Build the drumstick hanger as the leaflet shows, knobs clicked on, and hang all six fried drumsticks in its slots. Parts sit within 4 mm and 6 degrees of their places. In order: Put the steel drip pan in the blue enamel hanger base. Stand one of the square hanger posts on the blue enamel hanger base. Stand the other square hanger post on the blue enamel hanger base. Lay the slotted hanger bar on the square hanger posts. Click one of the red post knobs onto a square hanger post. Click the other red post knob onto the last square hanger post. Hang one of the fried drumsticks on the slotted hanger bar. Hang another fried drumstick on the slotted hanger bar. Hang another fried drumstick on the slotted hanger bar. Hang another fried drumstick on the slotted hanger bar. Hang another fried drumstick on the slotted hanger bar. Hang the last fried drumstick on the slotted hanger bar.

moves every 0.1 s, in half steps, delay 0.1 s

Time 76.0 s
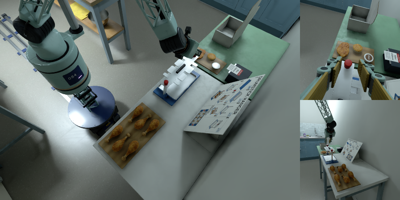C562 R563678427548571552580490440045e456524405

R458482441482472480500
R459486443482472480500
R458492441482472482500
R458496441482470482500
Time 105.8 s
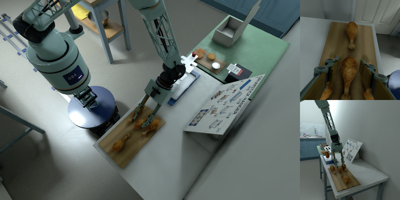C562 R488718337452574453430500571053e477551395

R489538491
R491532492
R494524495
R498510499
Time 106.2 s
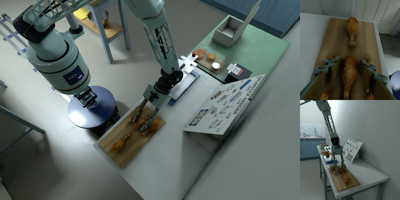C562 R486726335452574453430500572053e480556392

R500502500
hold
R502500499500500500483
hold
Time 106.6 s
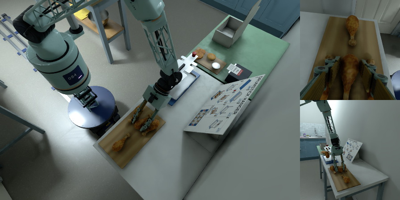C562 R486727335452574453430500571053e480557392

R500500500
hold
hold
hold
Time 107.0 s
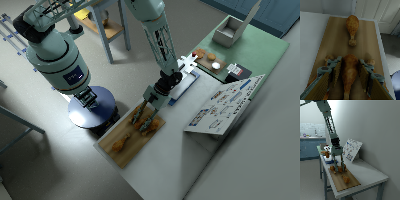C562 R486727335452574453430500571043e480557392

R500484500500500500491
R501466502499500498500
R501444510496502493500
R501432516491506490500
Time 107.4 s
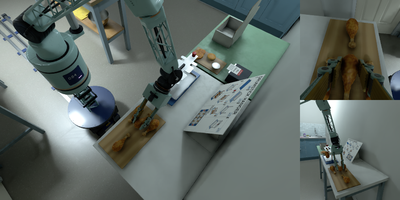C562 R486723335453574453430501571042e478555392

R499432525485510484500
R498442530479512479500
R499448540477514478500
R502452549477516478500
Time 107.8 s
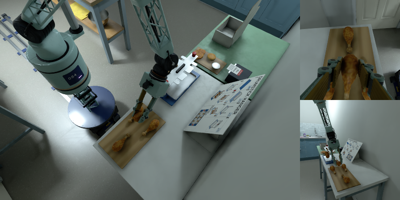C562 R486709341461575446436520574042e471541400

R502460556477518478500
R503466560479518477500
R506470565478516475500
R511474568480514474500
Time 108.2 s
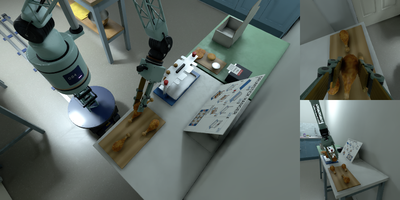C562 R486701353469572438452544576042e466532413

R516478570482514472500
R520480569483514471500
R524482568485514471500
R526486568485514469500
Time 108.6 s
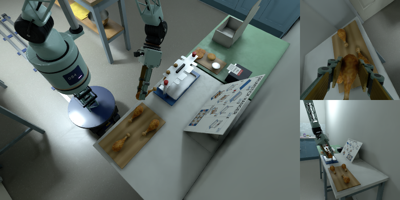C562 R489696368478569431471563572042e465528428

R528486567487512468500
R528488569489512468500
R530488566491512467500
R531490566493512467500
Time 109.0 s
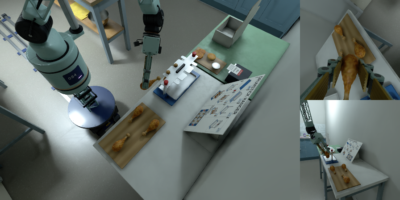C562 R495693383488566426495574567042e464527442

R531492566493510467500
R533492563494510464500
R535494563494510464500
R535496563496510466500
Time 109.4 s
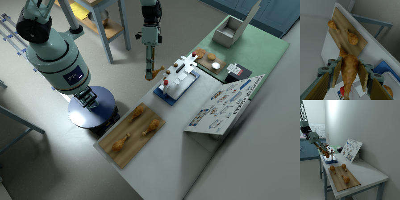C562 R501691397499564423520576562042e462526455

R535502563498510465500
R537504562500510465500
R538508560502508464500
R538512558502508464500
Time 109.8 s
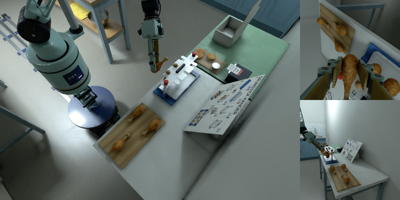C562 R509691410509562422544568559042e462528466

R539516555502508464500
R540520553504510463500
R541528549506510463500
R544534544508508464500
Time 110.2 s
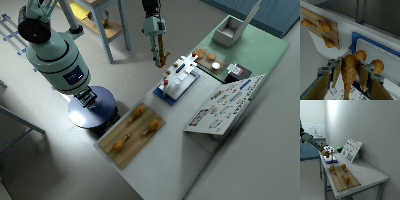C562 R517695422519560422565552555042e464532475

R544540537508508464500
R543544533510508464500
R544544531510508464500
R544542529511508466500
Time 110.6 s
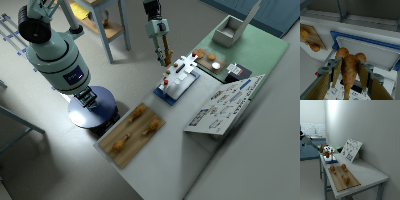C562 R526704431528558424581529552042e469541483

R543538525512508469500
R542532521513506471500
R540528517510504476500
R541524513508502483500
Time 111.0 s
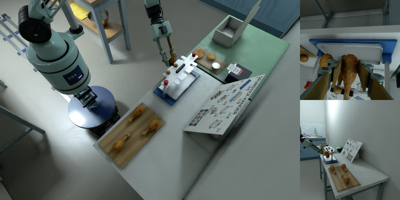C562 R535712436535557426588506547042e475549487

R536518510505500490500
R526510505
R513502502
hold
